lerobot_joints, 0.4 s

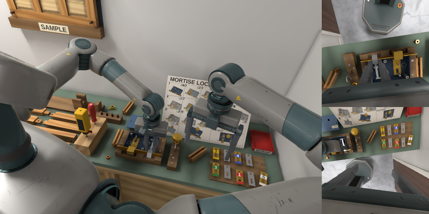R joints 111 57 -89 128 -70 97 -107, 446 -273 269, 0 0 -100, 0 -100 0, 128. L joints 97 10 -110 108 -89 71 -67, 493 -36 54, -1 0 -100, -28 96 0, 22. Torso joints 688. Base. Camera -41 -332 805, 69 34 -64, 47 -88 5
{"right_j1.pos": 110.7, "right_j2.pos": 56.9, "right_j3.pos": -89.0, "right_j4.pos": 128.4, "right_j5.pos": -69.7, "right_j6.pos": 97.1, "right_j7.pos": -107.1, "right_grip.pos": 100, "left_j1.pos": 97.3, "left_j2.pos": 10.0, "left_j3.pos": -109.5, "left_j4.pos": 108.2, "left_j5.pos": -88.6, "left_j6.pos": 70.6, "left_j7.pos": -67.0, "left_grip.pos": 17, "t1.pos": 687.8, "forward.pos": 0.0, "left.pos": 0.0, "turn_left.pos": 0.0}

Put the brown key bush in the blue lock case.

{"right_j1.pos": 110.7, "right_j2.pos": 56.9, "right_j3.pos": -89.0, "right_j4.pos": 128.4, "right_j5.pos": -69.7, "right_j6.pos": 97.1, "right_j7.pos": -107.1, "right_grip.pos": 100, "left_j1.pos": 99.4, "left_j2.pos": 10.8, "left_j3.pos": -107.9, "left_j4.pos": 109.6, "left_j5.pos": -86.3, "left_j6.pos": 72.0, "left_j7.pos": -64.8, "left_grip.pos": 18, "t1.pos": 687.8, "forward.pos": 0.2, "left.pos": 0.0, "turn_left.pos": 0.0}
